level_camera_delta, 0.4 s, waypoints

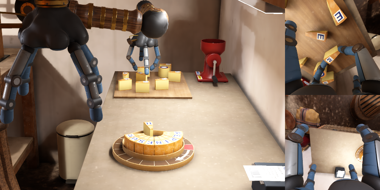R -164 262 762, 0 100 0, 64 0 77, 195, tips 0 -110 179, 109 0 179, 0 109 179, -109 0 179. L 12 505 1975, 0 100 0, -99 0 -10, 55, tips 0 38 179, 137 0 165, 0 -37 179, -136 0 165. Base. Camera 573, 0 31 95, 100 -1 0

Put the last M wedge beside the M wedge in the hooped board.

R500500500500500500500r500500500 L500440490500500500485t500491497i487500508m500512495r513500508 B500500500
